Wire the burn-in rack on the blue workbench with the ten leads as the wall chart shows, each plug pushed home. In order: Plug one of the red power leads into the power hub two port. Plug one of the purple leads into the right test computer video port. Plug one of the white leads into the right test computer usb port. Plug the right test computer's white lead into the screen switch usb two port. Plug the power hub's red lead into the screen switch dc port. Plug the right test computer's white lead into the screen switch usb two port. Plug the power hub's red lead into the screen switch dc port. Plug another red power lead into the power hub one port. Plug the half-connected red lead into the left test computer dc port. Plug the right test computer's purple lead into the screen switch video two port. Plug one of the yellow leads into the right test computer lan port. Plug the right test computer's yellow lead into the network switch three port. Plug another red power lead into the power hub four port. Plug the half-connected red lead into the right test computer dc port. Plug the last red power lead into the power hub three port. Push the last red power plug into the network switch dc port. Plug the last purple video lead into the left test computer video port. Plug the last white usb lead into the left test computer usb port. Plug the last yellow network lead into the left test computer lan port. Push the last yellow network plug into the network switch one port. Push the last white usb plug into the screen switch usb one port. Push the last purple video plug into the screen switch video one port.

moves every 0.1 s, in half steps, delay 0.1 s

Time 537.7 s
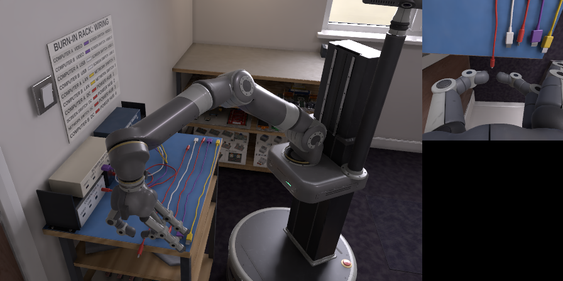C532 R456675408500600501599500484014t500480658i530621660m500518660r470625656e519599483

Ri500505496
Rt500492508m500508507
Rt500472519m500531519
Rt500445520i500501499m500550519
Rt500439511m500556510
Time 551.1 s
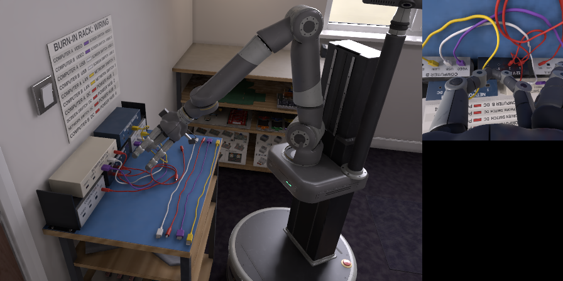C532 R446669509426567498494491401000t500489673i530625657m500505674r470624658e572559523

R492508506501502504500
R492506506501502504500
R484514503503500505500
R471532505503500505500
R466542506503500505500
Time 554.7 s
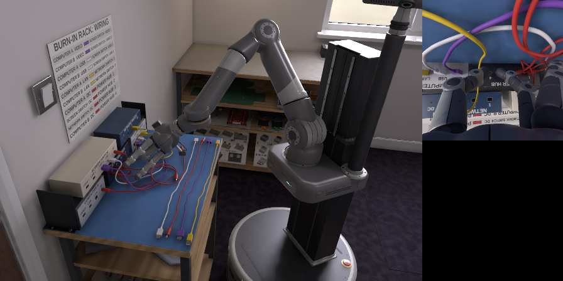C532 R437679511422562501494494400014t500481676i530619662m500517678r470623658e549583570

R515482499e516500514
R530468493e535478497
R545460492e552468490
R551456492502500494500e563460483
R551452492501502485500e559468488
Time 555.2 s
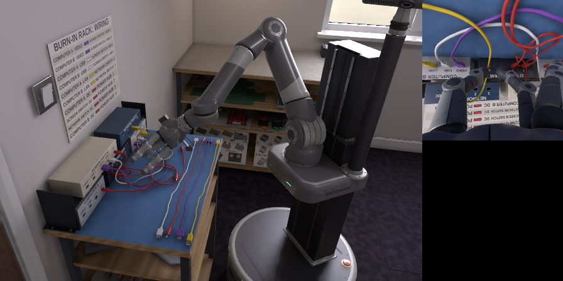C532 R446671510422563501494494400014t500481676i530619662m500517678r470623658e560578570

R543450491501506477500e540488505
R527456496502508469500e505510516
R511462497501506460500e479512508
R504466495501506460500e468502489
R504470493500508462500
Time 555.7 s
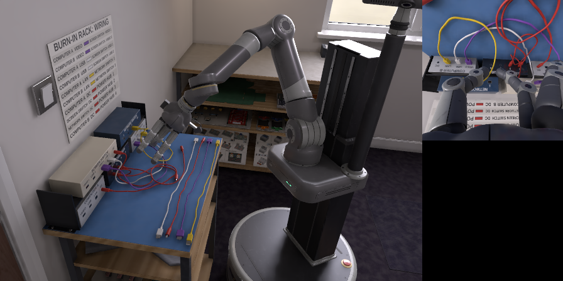C532 R454659509444582506488498401014t500481676i530619662m500517678r470623658e561578571

R504478495499506470500
R503484497498504480500
R502490501499504489500
hold
hold
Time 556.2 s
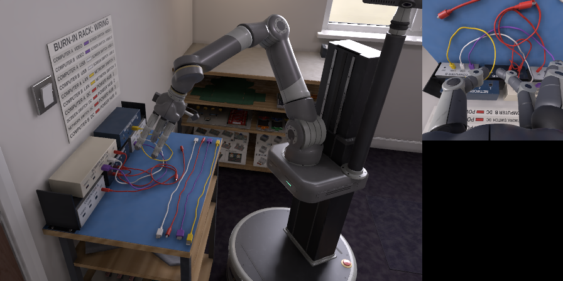C532 R455656508458591507484500401014t500481676i530619662m500517678r470623658e557577568

hold
Rt500499500i500505496
Rt500489504m500511503
Rt500466508i500505496m500534506
Rt500447505m500557503
Rt500442498i500502498m500560497
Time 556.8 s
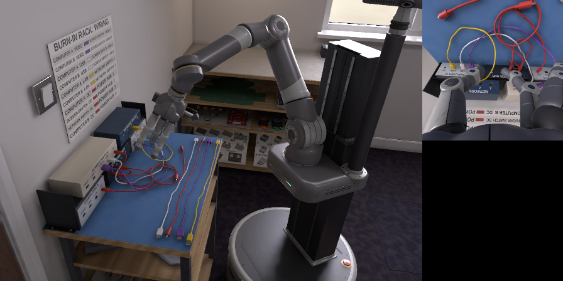C532 R455656508458591507484500401073t500453683i530623658m500549685r470623658e557577567

Rt500457494m500541493
Rt500474493
Rt500486495
Rt500493497
R501500498500498500500t500501499m500496500r500501499
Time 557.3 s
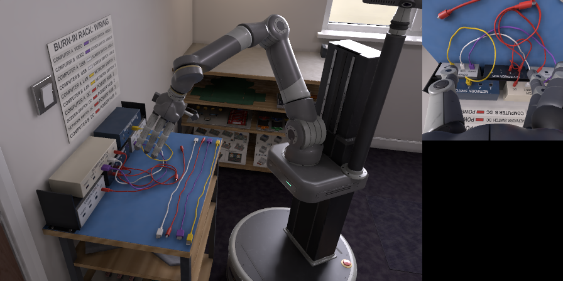C532 R455656508458591507484500401153t500409677i530624657m500590678r470623658e557577567

R503500497499492497500t500510499m500488500
R504502493499486496500t500511499m500488500
R508502490499480496500t500510499m500489499r500502498
R509502486498476493500t500508500m500489500
R511502485496472492500t500507500m500488500
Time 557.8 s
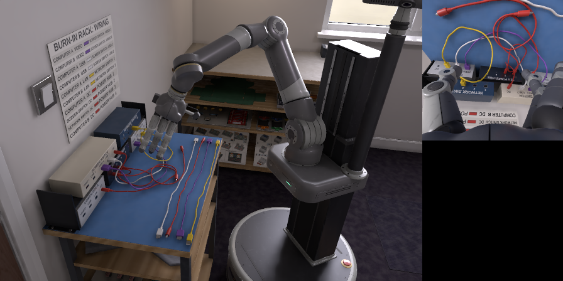C532 R456656506461592500499500400127t500422676i530624657m500573678r470622659e556580571

R512504483497466491500t500506500m500488500
R515504482499464489500t500507500m500488500
R513504481499464489500t500507500m500488500
R511504480499464489500t500508499m500488500
R513506481501466490500t500509499m500488499e475524511
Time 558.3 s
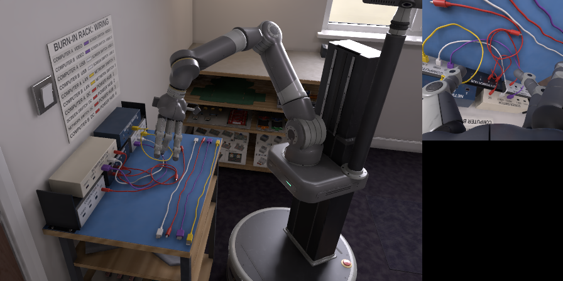C532 R460657500472595488532497405099t500432676i530624657m500554678r470622660e552586576

R513506479501466490500t500509499m500488493
R513506479501464490500t500509500m500488488
R513508481503464491500t500510500m500487484
R513510481505464491500t500510500m500489488
R513512479505464491500t500510499m500490494
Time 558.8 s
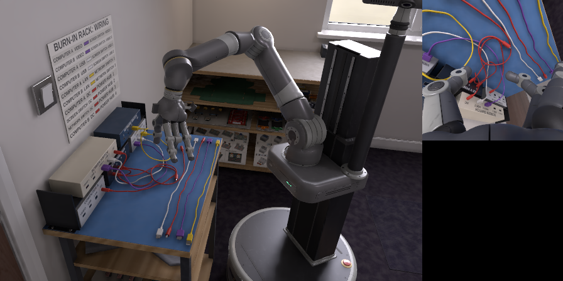C532 R464659495486598483562495422065t500445676i530624657m500533662r470622660e544590575

R511514478505464491500t500512491m500491498
R511514478505466491500t500512487m500489500
R513514479505466491500t500512484m500495500
R513516479506464494500t500511489m500495500e468510481
R513518479506464494500t500509494m500498500e469510479
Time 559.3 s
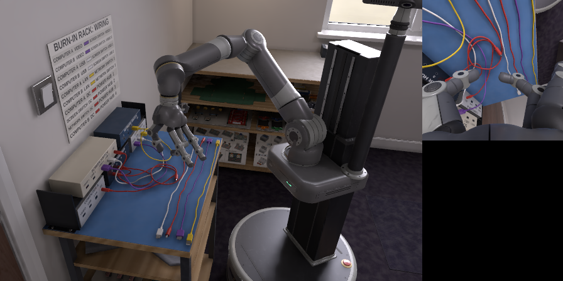C532 R468664489499599486585493448034t500464659i530624657m500522660r470622660e536592571

R513518479509464492500t500507499e471506473
R513516479508464494500t500506500
R512516477508466494500t500506501
R513518479508466494500t500506500
R513524479508468496500t500505500
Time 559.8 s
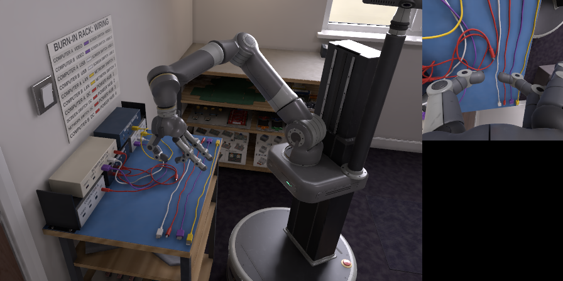C532 R472669482510599496598490482023t500475658i530624657m500520660r470622660e529593563

R511528485507474498500t500501499m500497499
R507530492504484499500t500503498i500495504m500492497r500500499
R501532496t500501500i500499500m500498500r500503498
R500526500t500502501i500501499m500503501r500505496
R500518500t500501501r500503497
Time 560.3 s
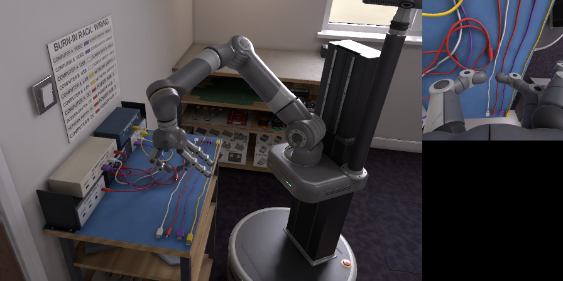C532 R473677481510599499599490492017t500477657i530623658m500517659r470622659e525595560

R500510500m500503501r500503497
Rr500501499e496508505
hold
hold
hold
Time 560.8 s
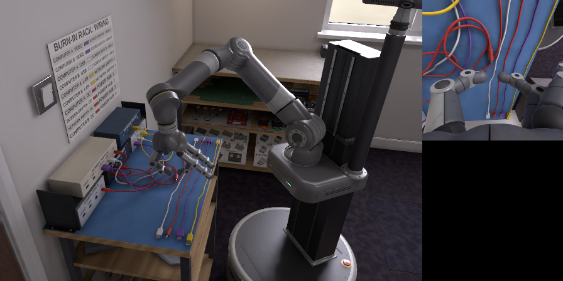C532 R473678481510599499599490492019t500478658i530625657m500520660r470625657e524597560

R501510517
R502524532
R503532537
R500534532
R500532519
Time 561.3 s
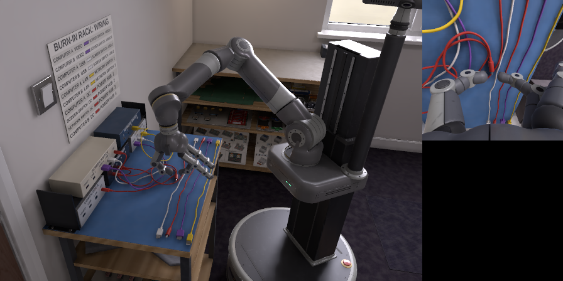C532 R474684488510599499599490492019t500478658i530624657m500520660r470625657e526598566

R500528506
R500516500
hold
R502502501
hold
Rt500503501m500496500
